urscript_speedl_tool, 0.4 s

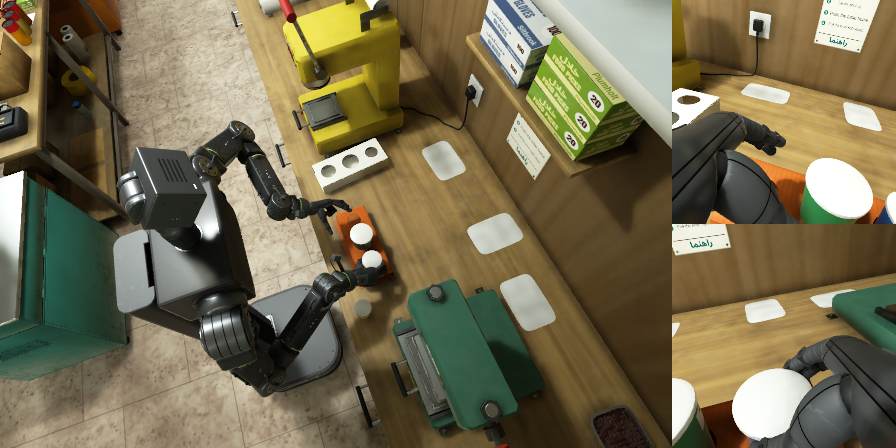R -30 1167 422, 16 68 71, 97 0 -22, 53, tips 13 7 105, 19 73 106, 5 72 105, -8 35 47, -18 35 43. L -126 1104 545, 61 64 -46, -60 0 -80, 81, tips 12 10 103, 20 -88 105, 5 -89 105, -8 -34 55, -18 -33 49. Base. Camera 1257, -11 89 43, 99 12 0

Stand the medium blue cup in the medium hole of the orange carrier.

speedl(in_tool([-0.003, -0.001, 0.005, 0.00, 0.00, 0.00]), a=5) # right
rq_move(70) # right
set_thumb([-0.001, -0.048, 0.003]) # right
set_index([0.000, 0.029, 0.000]) # right
set_middle([0.000, 0.026, 0.002]) # right
set_ring([0.000, 0.000, 0.000]) # right
set_little([0.000, 0.000, 0.000]) # right
speedl(in_tool([0.000, 0.000, 0.000, 0.00, 0.00, 0.00]), a=5) # left
rq_move(0) # left
set_thumb([0.000, 0.000, 0.000]) # left
set_index([0.000, 0.000, 0.000]) # left
set_middle([0.000, 0.000, 0.000]) # left
set_ring([0.000, 0.000, 0.000]) # left
set_little([0.000, 0.000, 0.000]) # left
set_base([0.000, 0.000, 0.000])
